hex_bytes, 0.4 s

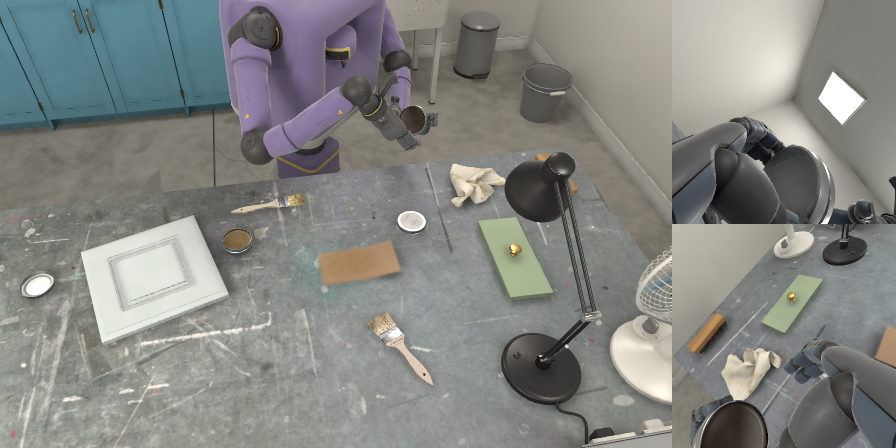R 177 865 1167, 43 56 71, 44 56 -70, 83, tips 17 -16 101, 26 97 103, 7 97 103. L 209 901 1239, -39 -53 -75, -92 24 31, 69, tips 17 0 106, 26 -84 107, 7 -84 107. Camera 2010, 0 73 69, 100 1 0

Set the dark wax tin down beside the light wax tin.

841742A7D83D81F7F90008008008008008008008008008008067FF80280080080057D800800800800800800800800800
